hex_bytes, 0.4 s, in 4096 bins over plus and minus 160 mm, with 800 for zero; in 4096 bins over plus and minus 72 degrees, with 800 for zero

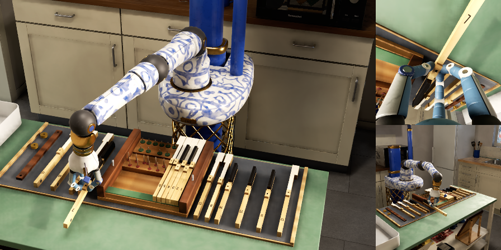R -311 1127 1363, -9 99 10, -96 -11 27, 6, tips 0 -16 146, 6 7 143, -5 7 143. Base. Camera 1197, 0 55 83, 100 -1 0

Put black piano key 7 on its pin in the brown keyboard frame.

7EC800772800800800E47800800800800800800800800800800800800
